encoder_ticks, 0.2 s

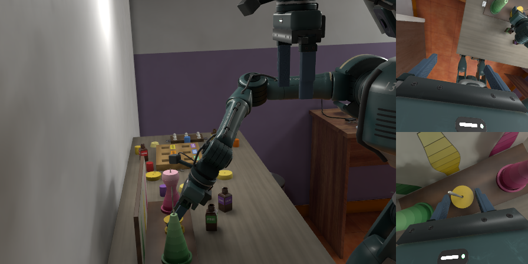R joints 90 15 -113 80 57 -63 -90, 609 -76 51, 55 -11 -83, -18 -98 0, 59. L joints 144 42 -108 91 -51 109 -131, 395 223 435, 0 0 -100, 0 -100 0, 110. Torso joints 367. Base. Camera 612 898 554, -7 -96 -27, -100 9 -4
3077,2224,761,2961,2697,1332,1028,59,3684,2527,816,3080,1473,3286,555,110,367,0,0,2048

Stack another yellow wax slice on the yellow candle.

3108,2236,779,2988,2720,1305,1016,59,3684,2528,816,3080,1473,3285,555,110,367,0,0,2048
